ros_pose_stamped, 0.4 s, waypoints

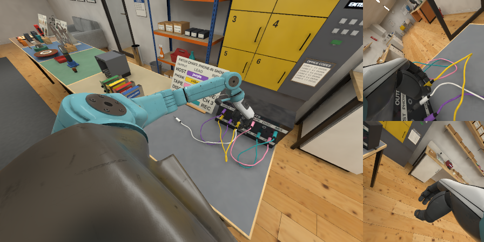R 428 -403 1123, 0 0 -100, 100 0 0, 24, tips 15 27 124, 23 66 125, 7 67 125. L 530 213 999, 3 1 -100, -32 95 0, 7, tips 15 -35 124, 23 -57 125, 6 -57 125. Base. Head 55 48. Camera 87 64 1449, 39 54 -75, 82 -58 0
right_pose: {position: {x: 0.4283, y: -0.4026, z: 1.1232}, orientation: {x: -0.706, y: -0.708, z: -0.001, w: 0.001}}
right_gripper: {position: 0.0244}
right_thumb: {thumb_x: 0.0150, thumb_y: 0.0271, thumb_z: 0.1240}
right_index: {index_x: 0.0235, index_y: 0.0661, index_z: 0.1252}
right_middle: {middle_x: 0.0067, middle_y: 0.0669, middle_z: 0.1251}
left_pose: {position: {x: 0.5296, y: 0.2125, z: 0.9986}, orientation: {x: -0.162, y: 0.987, z: 0.002, w: 0.018}}
left_gripper: {position: 0.0074}
left_thumb: {thumb_x: 0.0149, thumb_y: -0.0348, thumb_z: 0.1236}
left_index: {index_x: 0.0233, index_y: -0.0572, index_z: 0.1253}
left_middle: {middle_x: 0.0058, middle_y: -0.0572, middle_z: 0.1247}
base: {forward: 0.0000, left: 0.0000, turn_left: 0.000}
head: {pan: 0.954, tilt: 0.842}

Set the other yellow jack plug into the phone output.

right_pose: {position: {x: 0.4278, y: -0.4024, z: 1.1235}, orientation: {x: -0.706, y: -0.708, z: -0.001, w: 0.001}}
right_gripper: {position: 0.0247}
right_thumb: {thumb_x: 0.0150, thumb_y: 0.0272, thumb_z: 0.1240}
right_index: {index_x: 0.0235, index_y: 0.0664, index_z: 0.1249}
right_middle: {middle_x: 0.0066, middle_y: 0.0668, middle_z: 0.1251}
left_pose: {position: {x: 0.5478, y: 0.2161, z: 0.9847}, orientation: {x: -0.153, y: 0.988, z: 0.001, w: 0.022}}
left_gripper: {position: 0.0000}
left_thumb: {thumb_x: 0.0179, thumb_y: -0.0581, thumb_z: 0.1141}
left_index: {index_x: 0.0210, index_y: -0.0443, index_z: 0.1202}
left_middle: {middle_x: 0.0055, middle_y: -0.0469, middle_z: 0.1199}
head: {pan: 0.952, tilt: 0.842}
